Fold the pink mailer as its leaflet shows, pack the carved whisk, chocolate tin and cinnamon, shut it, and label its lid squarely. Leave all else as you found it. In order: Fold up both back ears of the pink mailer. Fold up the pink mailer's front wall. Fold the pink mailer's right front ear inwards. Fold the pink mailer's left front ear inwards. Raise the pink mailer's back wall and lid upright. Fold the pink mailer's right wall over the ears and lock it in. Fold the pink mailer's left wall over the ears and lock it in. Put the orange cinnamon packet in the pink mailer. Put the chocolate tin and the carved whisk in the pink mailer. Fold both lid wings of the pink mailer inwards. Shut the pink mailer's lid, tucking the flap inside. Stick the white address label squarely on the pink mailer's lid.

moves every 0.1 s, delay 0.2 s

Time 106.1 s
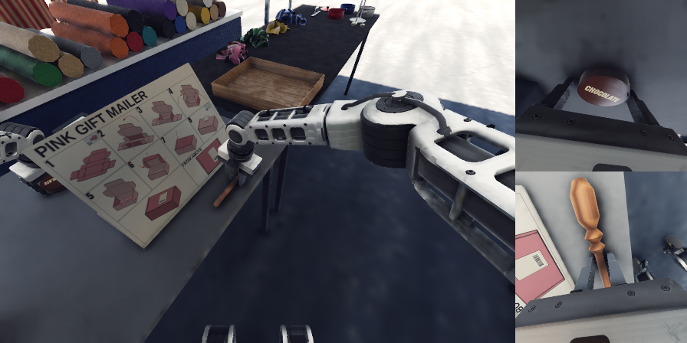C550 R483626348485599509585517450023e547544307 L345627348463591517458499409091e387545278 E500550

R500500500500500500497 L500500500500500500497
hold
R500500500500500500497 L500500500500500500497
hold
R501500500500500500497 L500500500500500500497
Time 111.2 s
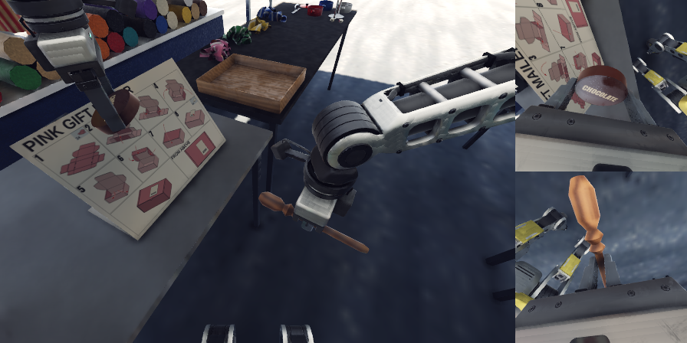C550 R525593297501600500549500587013e592513298 L437553328500600500550500413083e387515279 E500550

B443503444
B450503450
B460502460
B473501473
B487500488
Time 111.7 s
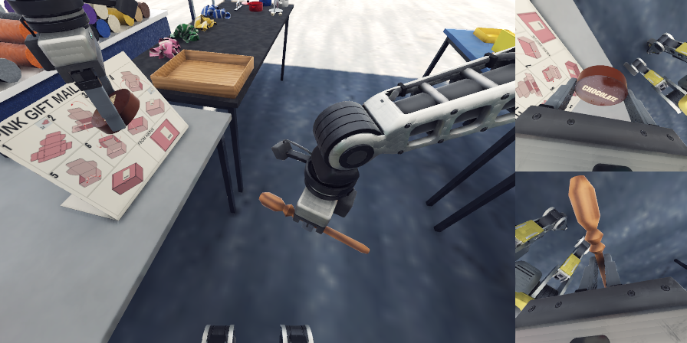C550 R525593297500600500549500587013e592514298 L437553329500600500550500413083e387515279 E500550

R499501502 L498501502 B494500500
B491500508
B481500514
L501498497500499500500 B470499520
B461499525
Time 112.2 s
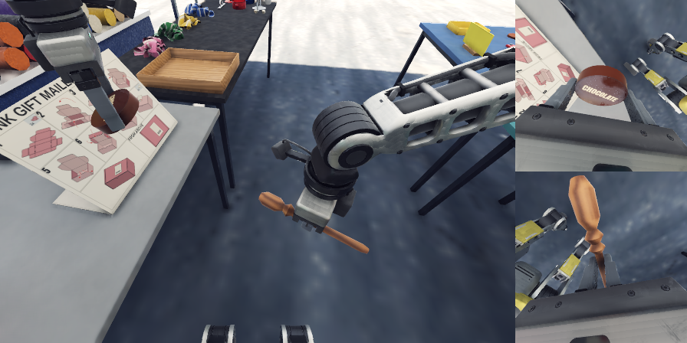C550 R525593297500600500549500587013e592513298 L437553328500600500550500413083e387515278 E500550

R499499499 L500499498 B453499530
R499499500 B446498535
L499499499 B440498539
L500499499 B436498542
B433497544
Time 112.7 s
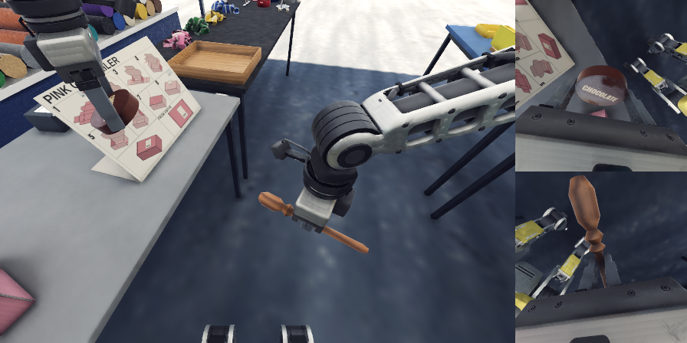C550 R525593297501600500549500587013e592513298 L437553328500600499551500414083e387515279 E500550

B431497546
B430497547
B430497547
B431497546
B434497544
